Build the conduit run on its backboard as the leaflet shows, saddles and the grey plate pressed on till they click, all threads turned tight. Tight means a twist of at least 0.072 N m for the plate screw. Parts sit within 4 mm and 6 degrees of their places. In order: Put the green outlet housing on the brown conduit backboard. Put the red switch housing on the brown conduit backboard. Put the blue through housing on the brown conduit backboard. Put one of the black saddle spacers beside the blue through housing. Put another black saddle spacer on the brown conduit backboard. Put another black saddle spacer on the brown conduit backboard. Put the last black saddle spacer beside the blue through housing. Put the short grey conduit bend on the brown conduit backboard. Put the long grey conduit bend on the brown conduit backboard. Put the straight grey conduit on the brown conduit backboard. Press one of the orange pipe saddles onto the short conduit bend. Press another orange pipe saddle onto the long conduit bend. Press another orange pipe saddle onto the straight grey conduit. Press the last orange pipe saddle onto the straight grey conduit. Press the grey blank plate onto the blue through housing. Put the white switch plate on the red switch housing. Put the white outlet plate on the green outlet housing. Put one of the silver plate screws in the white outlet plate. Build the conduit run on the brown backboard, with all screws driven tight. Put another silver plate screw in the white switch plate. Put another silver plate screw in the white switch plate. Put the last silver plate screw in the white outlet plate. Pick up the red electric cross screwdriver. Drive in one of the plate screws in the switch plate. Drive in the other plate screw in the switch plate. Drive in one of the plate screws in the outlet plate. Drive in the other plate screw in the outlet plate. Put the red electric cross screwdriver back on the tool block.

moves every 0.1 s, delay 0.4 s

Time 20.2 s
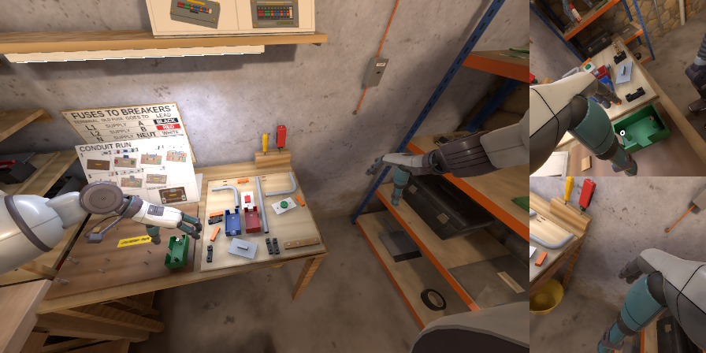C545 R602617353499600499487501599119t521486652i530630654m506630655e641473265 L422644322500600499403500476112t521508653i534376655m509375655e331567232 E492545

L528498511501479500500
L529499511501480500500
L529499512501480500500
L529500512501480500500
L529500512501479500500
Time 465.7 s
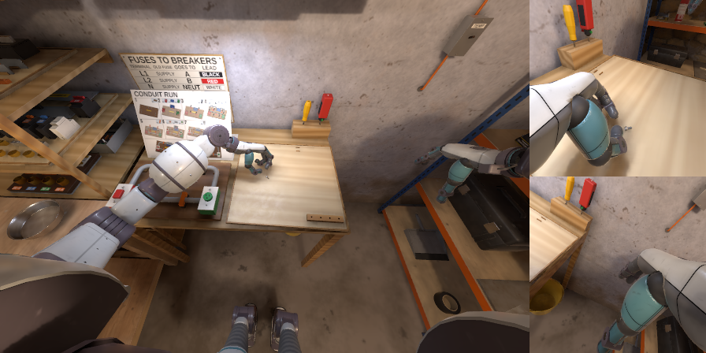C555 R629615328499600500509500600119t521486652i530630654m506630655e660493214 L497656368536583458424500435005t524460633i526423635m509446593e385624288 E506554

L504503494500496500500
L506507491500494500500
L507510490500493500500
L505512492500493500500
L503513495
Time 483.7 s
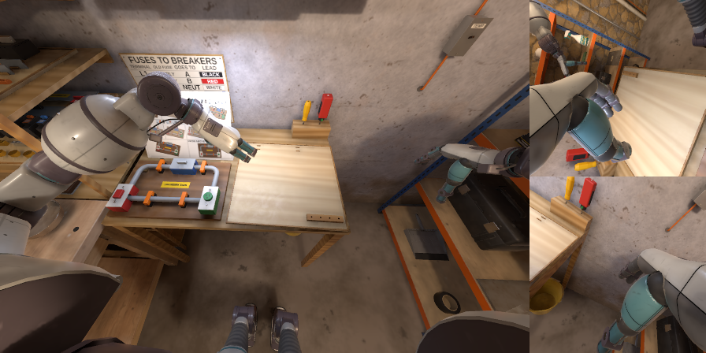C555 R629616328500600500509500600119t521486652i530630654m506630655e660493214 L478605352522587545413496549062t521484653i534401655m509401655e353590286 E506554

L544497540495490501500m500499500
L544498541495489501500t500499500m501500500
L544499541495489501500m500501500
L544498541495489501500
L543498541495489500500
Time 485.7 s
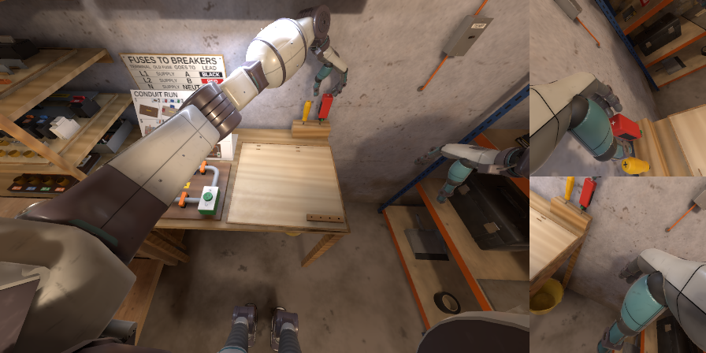C555 R629615328500600500509500600119t521486652i530630654m506630655e660493214 L565599431497600509402498482059t521482653i534402655m509403655e465567342 E506554

hold
hold
hold
hold
hold
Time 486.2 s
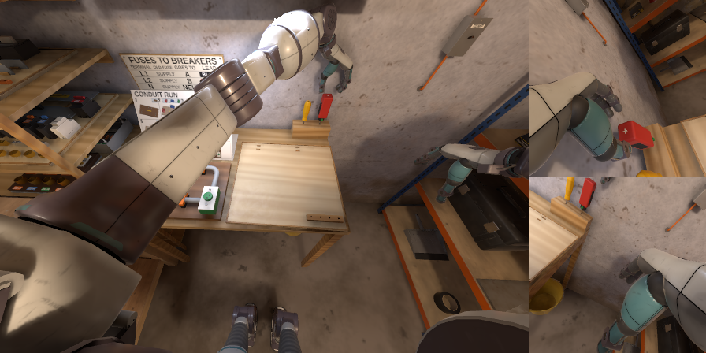C555 R629616328499600500509500600119t521486652i530630654m506630655e660494214 L570599437497599510402499480059t521482653i534402655m509403655e479555341 E506554

L500501500
L500501500
hold
hold
hold
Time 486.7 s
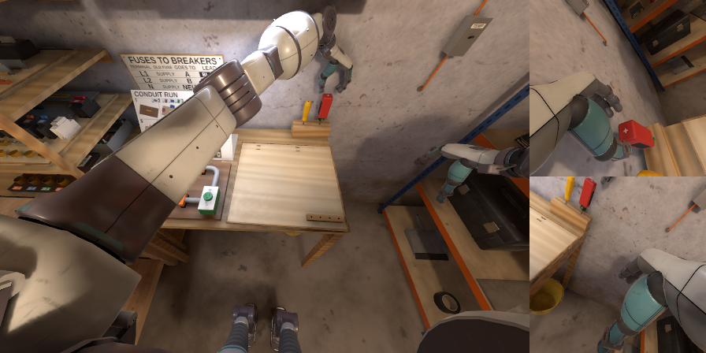C555 R629616328499600500509500600119t521486652i530630654m506630655e660493214 L570600438498599510402500480059t521482653i534402655m509403655e478555341 E506554

L499509500499499500500
L498519500e494506502
L499527500500499499500e493507502
L499527501e494506501
L499525501e499504500
L499527500e501506499
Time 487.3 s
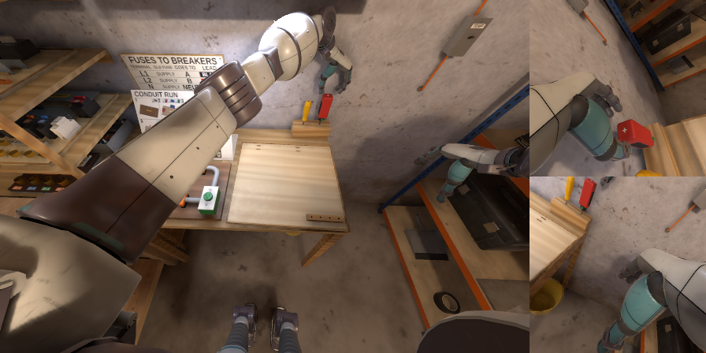C555 R629616328499600500509500600119t521486652i530630654m506630655e660494214 L570602438498600509402500479059t521482653i534402655m509403655e479555341 E506554

L500524499e501506500
L500517500e501502500
L499511501e501500500
L500506500e501501500
Le500501501
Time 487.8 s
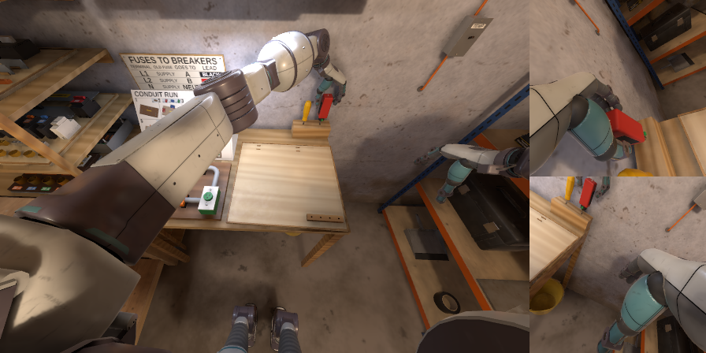C555 R629616328499600500509500600119t521486652i530630654m506630655e660494214 L570615437498600510402500479059t521482653i534402655m509403655e477558341 E506554

hold
hold
hold
hold
L499499500
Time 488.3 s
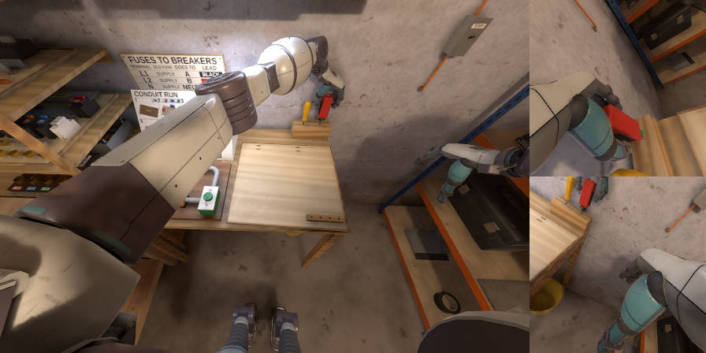C555 R629615328499600500509500600119t521486652i530630654m506630655e660493214 L570619438498599510402500479059t521482653i534402655m509403655e478559341 E506554

hold
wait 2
Lt500498500i500502500m500502500
Lt500495500i500505500m500505500
Lm500505500
Lt500495500i500505500m500505500
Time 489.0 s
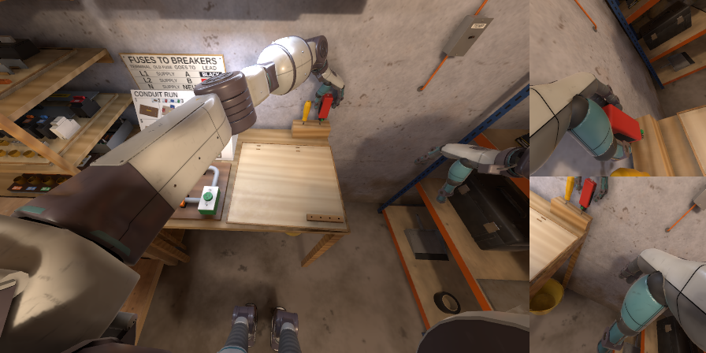C555 R629615328499600500509500600119t521486652i530630654m506630655e660493214 L569619438498599510402501479059t521482653i534402655m509403655e477559341 E506554

Lt500496500i500505500m500505500
Lt500496500i500505500m500505500
Lt500496500i500505500m500500499
Lt500495500i500505500m500498500
Lt499500500i500505500
Li500505500
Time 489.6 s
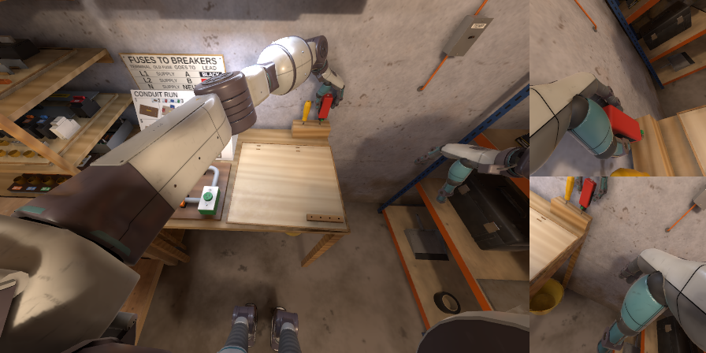C555 R629615328499600500509500600119t521486652i530630654m506630655e660493214 L569619438498599510402501479047t522476654i534409655m509409655e477559341 E506554

Lt500491498i500503499m500504499
Lt502473493i499509497m500512496
Lt504460487i498516495m499518494
Lt505459486i497520494m499519493
Li497521494m499520493
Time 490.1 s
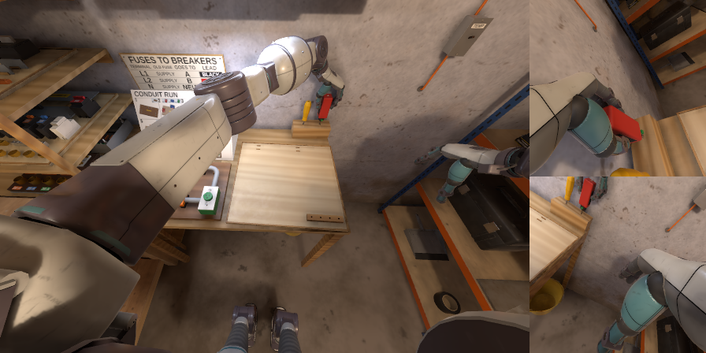C555 R629615328499600500509500600119t521486652i530630654m506630655e660493214 L569619438498599510402501479042t521475654i534416655m509408655e477559341 E506554

hold
hold
hold
L500490500
L500480500e496485504
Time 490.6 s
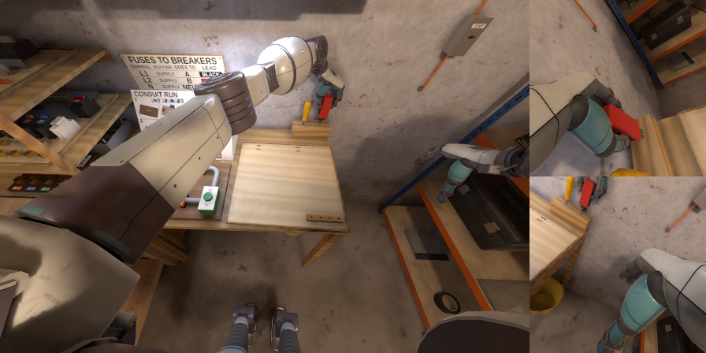C555 R629615328499600500509500600119t521486652i530630654m506630655e660493214 L569619437498600510402500479036t522470653i533415654m508410654e477559341 E506554

L500469501e495478505
L500464500
L500468498
L500473499
L499481501
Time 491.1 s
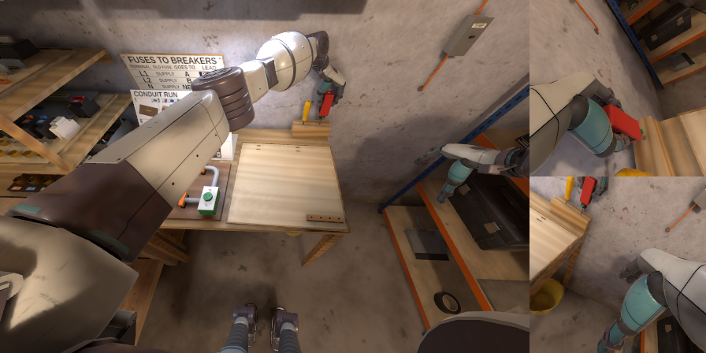C555 R629615328499600500509500600119t521486652i530630654m506630655e660493214 L569614437498599510402500479036t522470653i533415654m508411654e476557341 E506554

L499488499
L492494492499499500500
L482496483
L470499474500498500500
L463499467500497500500
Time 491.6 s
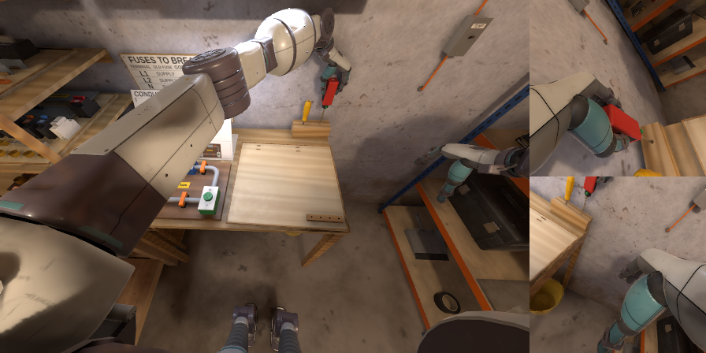C555 R629616328499600500509500600119t521486652i530630654m506630655e660493214 L569601438498599510402501479036t522470653i533415654m508411654e474549343 E506554

L458499463499496500500
L457499460499496500500
L456500460499495499500t503460486
L455500461499494499500
L453499463498494500500
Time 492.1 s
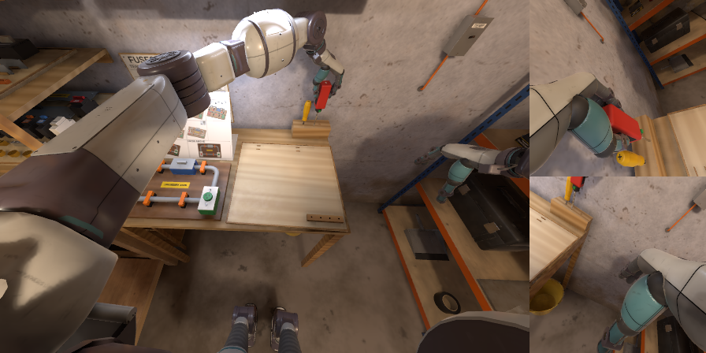C555 R629615328499600500509500600119t521486652i530630654m506630655e660493214 L558600426497599511403500475036t522470653i533415654m508411654e450551346 E506554

L452499464498494500500e442498485
L452499466499494500500e444497482
L451500467499495500500e445497480
L450499469499495501500e447498477
L448500470498494501500e449498474
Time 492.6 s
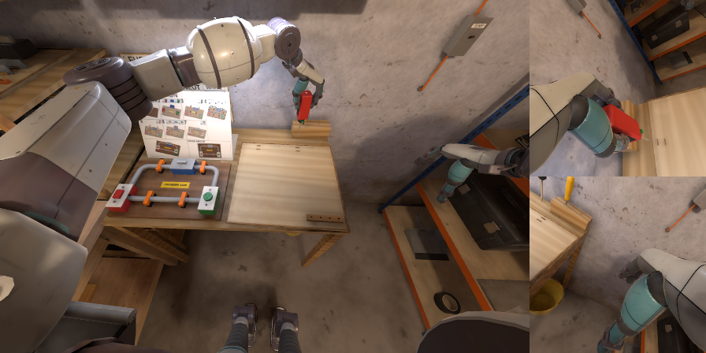C555 R629615328499600500509500600119t521486652i530630654m506630655e660493214 L535600407497599510406501466036t522470653i533415654m508411654e415553343 E506554

L448498472499494500500e450497471
L447498474499494500500e450497469
L446500476499494500500e452498467
L445499478499494501500e454497465
L444497480499494501500e455495462
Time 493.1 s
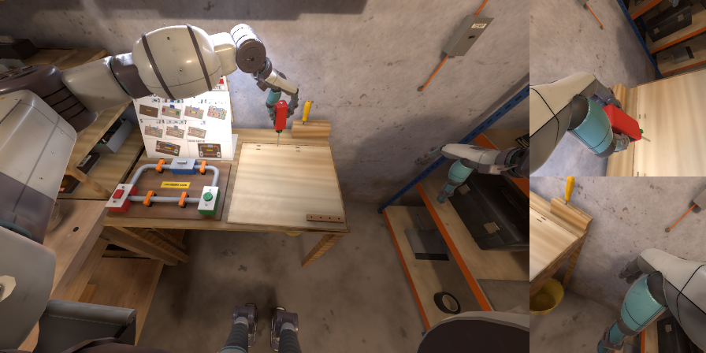C555 R629615328499600500509500600119t521486652i530630654m506630655e660493214 L510600392496599510410501457036t522470653i533415654m508411654e387552332 E506554

L444499481499494500500e457495460
L444499482499494500500e459495457
L444498484499494500500e462494455
L443498484500495501500e465493454
L443501484499494501500e466493453
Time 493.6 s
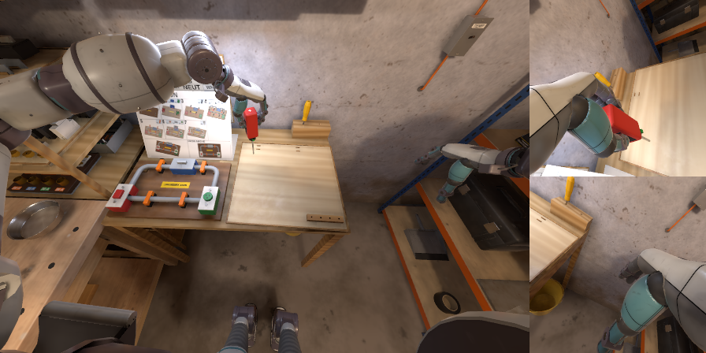C555 R629615328499600500509500600119t521486652i530630654m506630655e660493214 L483600380495599509415500448036t522470653i533415654m508411654e363551314 E506554

L443500485499494500500e470493452
L444497486500494500500e472491450
L443497486500494500500
L444500484499494501500
L444499485499494501500
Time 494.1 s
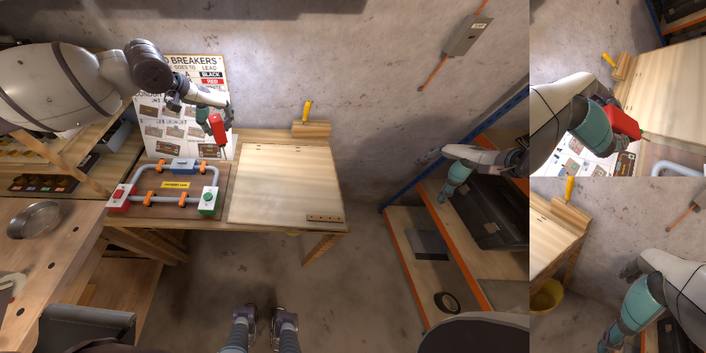C555 R629616327499600500509500600119t521486652i530630654m506630655e660493214 L454600372494599508421500439036t522470653i533415654m508411654e343548291 E506554

L444499485500494500500t502461486
L444499484500494500500
L444498483500494500500
L445499482499495501500
L444499482499494501500
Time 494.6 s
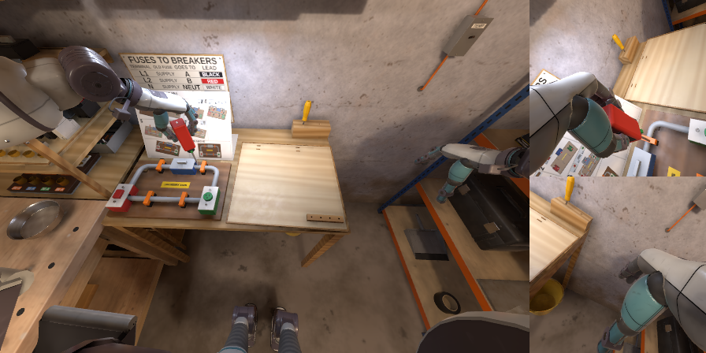C555 R629615328499600500509500600119t521486652i530630654m506630655e660493214 L426600365493599508427500431036t522470653i533415654m508411654e331544266 E506554

L445499482500494500500e496491453
L445498482500494500500e498492455
L445498481500495500500e500493457
L445499479500495501500e501493457
L446501479499496501500
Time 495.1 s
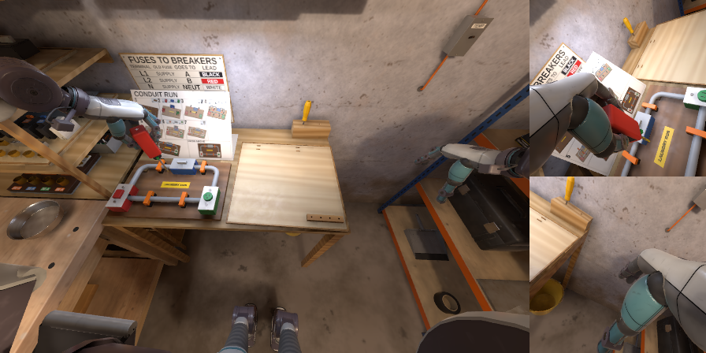C555 R629615328499600500509500600119t521486652i530630654m506630655e660493214 L397600356492599507434500424036t521470653i533416654m508411654e325538240 E506554

L449499480500497500500
L458502483499498500500
L470502487
L485500493
L494500498
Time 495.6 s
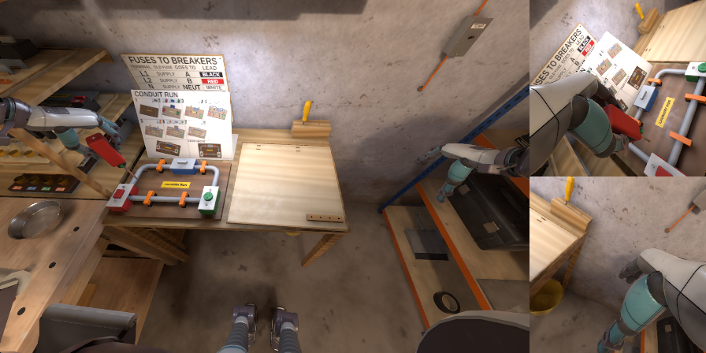C555 R629615328499600500509500600119t521486652i530630654m506630655e660494214 L370600347492599507441501420036t521470653i533416654m508411654e325535218 E506554

hold
hold
hold
L501499499500499500500
L500502499
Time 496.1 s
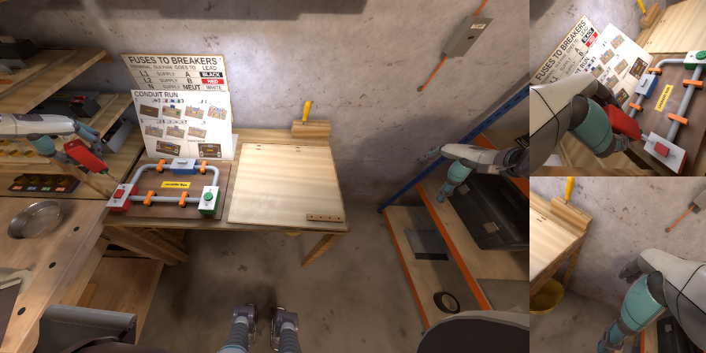C555 R629616328499600500509500600119t521486652i530630654m506630655e660494214 L359601342492599506442500419036t521470653i533416654m508411654e326533209 E506554

L500504499
L500505499
L500504500
L500505500
L500504500
L500499500
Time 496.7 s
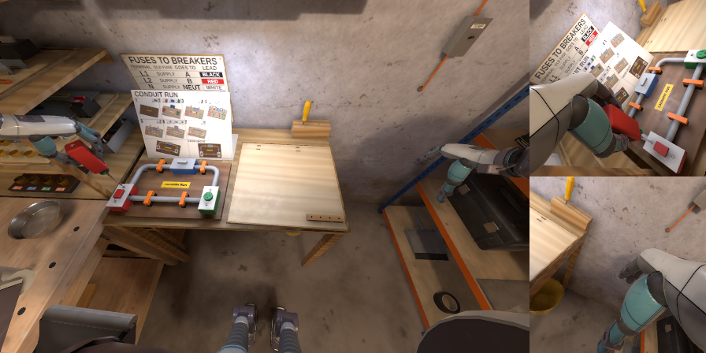C555 R629616328499600500509500600119t521486652i530630654m506630655e660494214 L359602342492599506442500418036t521470653i533416654m508411654e326533209 E506554

L500499500
hold
hold
hold
hold
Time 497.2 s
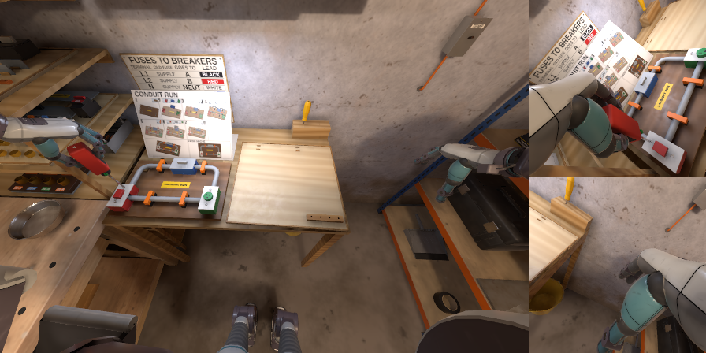C555 R629616328499600500509500600119t521486652i530630654m506630655e660494215 L359604342492599506442500418036t521470653i533416654m508411654e326533210 E506554

hold
L500501500
L500503500
L500504499
L500504499500501500500
L500505500
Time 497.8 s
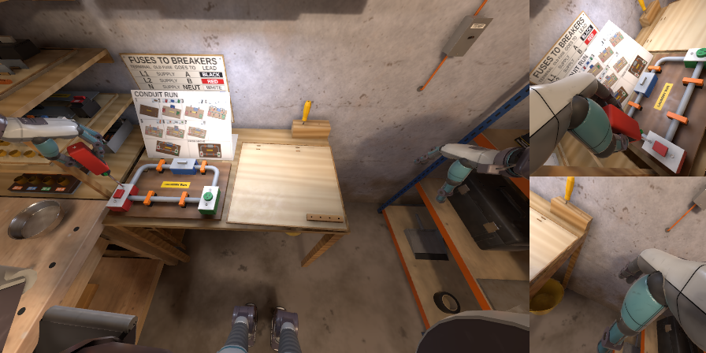C555 R629616328499600500509500600119t521486652i530630654m506630655e660494214 L359604342492599506442500418036t521470653i533416654m508411654e326533210 E506554

hold
hold
L499505500
hold
L500506500
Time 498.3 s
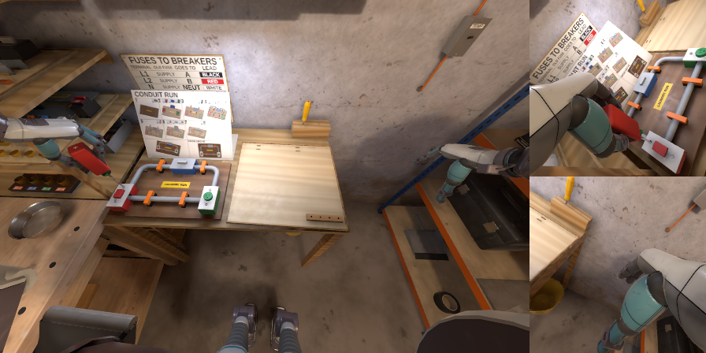C555 R629616328499600500509500600119t521486652i530630654m506630655e660494215 L359604342492599506442500419036t521470653i533416654m508411654e326533210 E506554

hold
L500505500
L499505500500501500500
hold
Lt505461486i498521493m500519494
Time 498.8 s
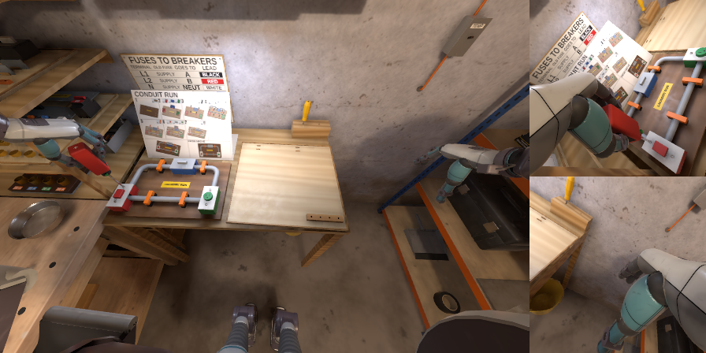C555 R629616328499600500509500600119t521486652i530630654m506630655e660494215 L359604342492599506442500419036t521470653i533416654m508411654e326533210 E506554

hold
L500505499
L500506500
hold
L499505500
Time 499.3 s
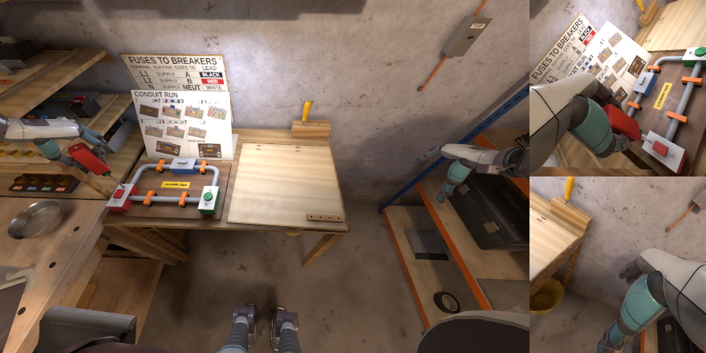C555 R629616328499600500509500600119t521486652i530630654m506630655e660494215 L359604342491599507441500419036t521470653i534416654m509411654e326533210 E506554

hold
hold
L500506500
hold
L500505500500501500500
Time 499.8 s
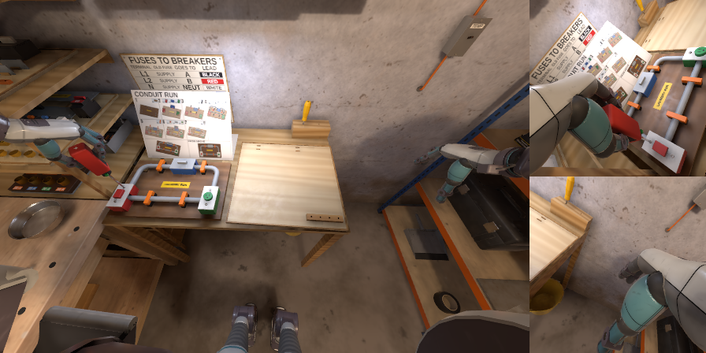C555 R629616328499600500509500600119t521486652i530630654m506630655e660494215 L359604342491599507441500419036t521470653i534416654m509411654e326533210 E506554

hold
L499506500
hold
hold
hold
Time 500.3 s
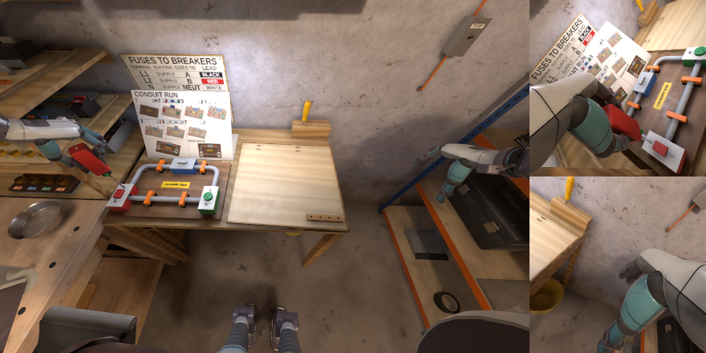C555 R629616328499600500509500600119t521486652i530630654m506630655e660494215 L359605342491599507441500419036t521470653i534416654m509411654e326533210 E506554

hold
L500500501
hold
Lt494461486i498524493m500513495
hold
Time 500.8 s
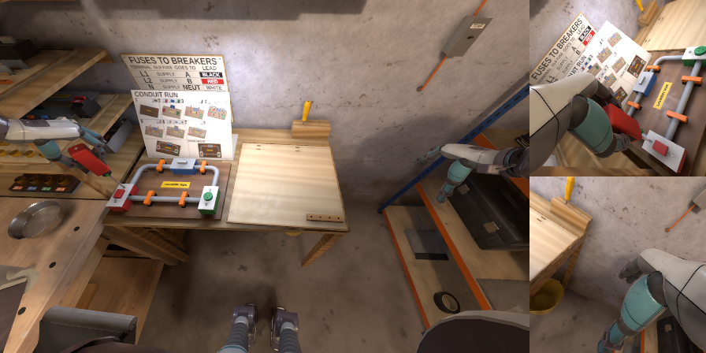C555 R629616328499600500509500600119t521486652i530630654m506630655e660494215 L358605342491599507441500419036t524470653i534415654m509412654e326533210 E506554

Lt489460486
L502500500500500500500
L502500500500495500500t487461486i499524492
L502500501501490500500
L502500501501488500500
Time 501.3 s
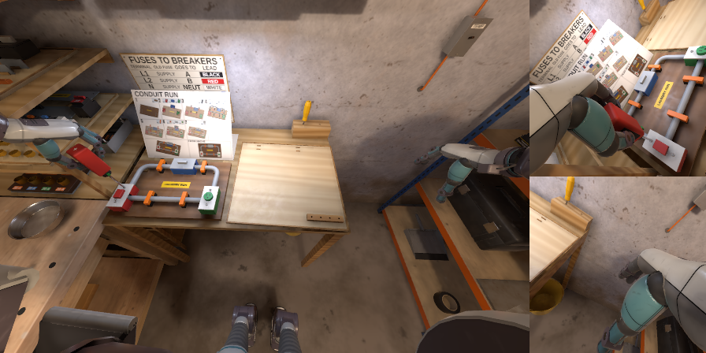C555 R629616328499600500509500600119t521486652i530630654m506630655e660494214 L358604342491599506442500418034t533470653i532414655m509416653e326533210 E506554

L502500501500487499500t489461486
L502499502500487499500
L501499502500487500500
L501499501501487501500i499522493m499517494
L501499500500487500500
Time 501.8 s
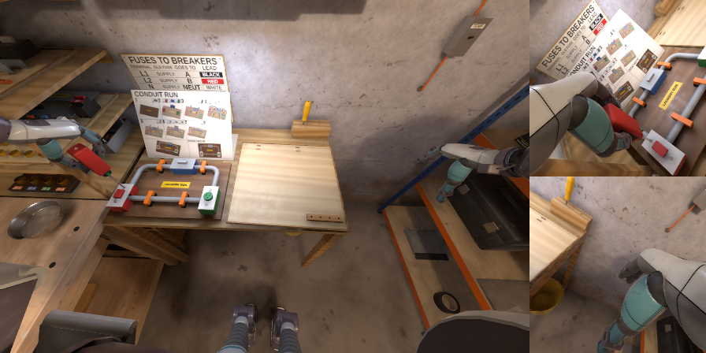C555 R629616328499600500509500600119t521486652i530630654m506630655e660494214 L359604342490599505456500410035t526470653i532414655m509413654e326531208 E506554

L501498500500487500500e500503501
L501497501500488500500t502462487
L501497500
L500495500t505462487i498519494m499520494
L500494499
